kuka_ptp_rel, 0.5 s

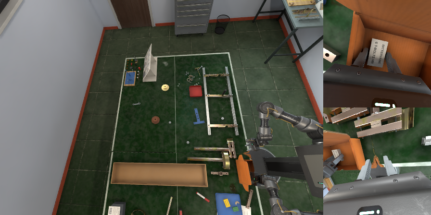R joints 92 38 -117 131 -54 -26 -6, 420 -186 123, 21 23 -95, 3 -97 -23, 36. L joints 81 5 -124 110 -65 -42 13, 443 86 19, 38 -1 -93, -3 -100 0, 52. Torso joints 758. Base. Camera 1119 -72 1584, 9 -37 -93, -99 0 -10

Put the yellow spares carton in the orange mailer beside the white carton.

R: PTP_REL {A1 0.00, A2 0.12, A3 -0.01, A4 0.13, A5 0.02, A6 -0.08, A7 -0.03}
L: PTP_REL {A1 4.60, A2 -0.12, A3 2.36, A4 5.46, A5 -5.04, A6 3.14, A7 6.10}
L: GRIP(50.7)
